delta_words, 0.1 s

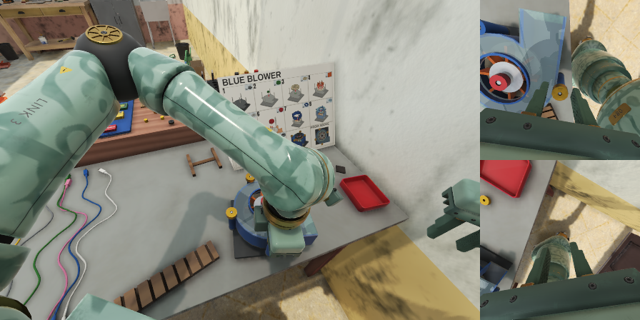R 391 351 138, 0 100 0, 84 0 -54, 34. L 69 393 150, 0 100 0, 1 0 -100, 39. Base. Head 15 46. Camera 526, 0 72 70, 100 0 0

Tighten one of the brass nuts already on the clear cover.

R right 0 L left 1 tipnear 1 close 39 B500500500
